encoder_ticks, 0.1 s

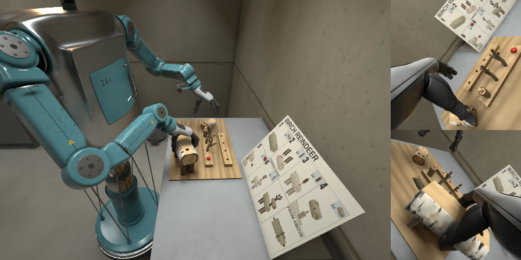R joints 40 21 -77 109 14 -71 50, 370 19 920, 0 0 -100, 84 54 0, 71, tips 15 3 126, 24 89 126, 6 89 125. L joints 8 45 -24 122 21 -70 37, 420 260 961, 4 0 -100, -100 8 -4, 96, tips 15 10 124, 24 -103 125, 6 -103 125. Torso joints 433. Base. Camera 550 -574 1460, -17 79 -59, 97 22 1
2503,2284,1175,3287,2203,1238,2614,71,15,3,126,24,89,126,6,89,125,2138,2557,1774,3441,2286,1256,2466,96,15,10,124,24,-103,125,6,-103,125,433,0,0,2048

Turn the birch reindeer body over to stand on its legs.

2500,2283,1174,3281,2200,1244,2614,57,17,42,122,22,65,124,6,70,122,2138,2557,1774,3441,2286,1257,2466,96,15,10,124,24,-103,125,6,-103,125,433,0,0,2048
